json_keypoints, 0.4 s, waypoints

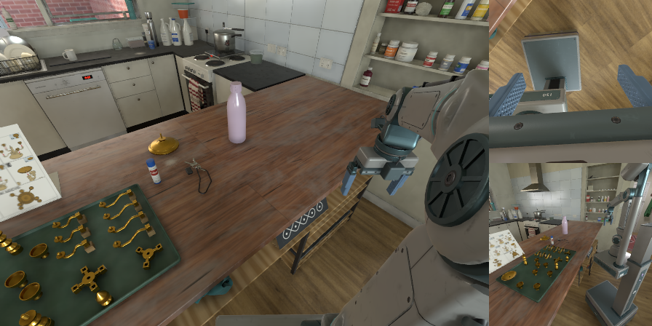R 378 -170 1137, 0 0 -100, 0 -100 0, 110. Base. Camera 8 149 1543, 76 0 -65, -1 -100 0
{"arm": {"points": [378.0, -169.7, 1257.3, 378.1, -104.7, 1137.4, 378.1, -234.7, 1137.3]}, "base": [0.0, 0.0, 0.000]}

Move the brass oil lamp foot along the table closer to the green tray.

{"arm": {"points": [378.1, -168.6, 1257.3, 378.1, -103.6, 1137.3, 378.0, -233.6, 1137.3]}, "base": [49.7, 5.2, 0.218]}
